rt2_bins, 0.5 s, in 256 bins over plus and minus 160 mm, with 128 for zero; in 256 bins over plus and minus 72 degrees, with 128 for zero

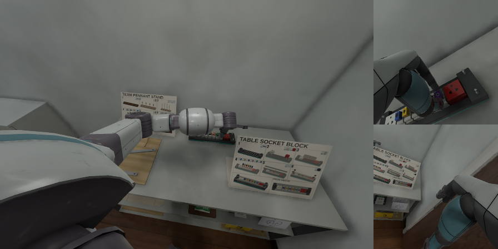R 151 -498 588, 0 0 -100, 100 0 0, 119, tips 21 -14 152, 30 130 154, 6 130 154. L 749 174 74, 1 1 -100, -88 -48 -1, 9, tips 21 -36 153, 23 -78 155, 9 -55 80. Base. Head 34 44. Camera 123 46 731, 59 40 -70, 56 -83 0

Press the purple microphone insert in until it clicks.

0 128 128 128 128 128 128 0 128 128 128 128 128 128 128 128 128 128 128 147 128 128 128 220 128 129 128 128 126 128 127 128 136 128 128 128 128 128
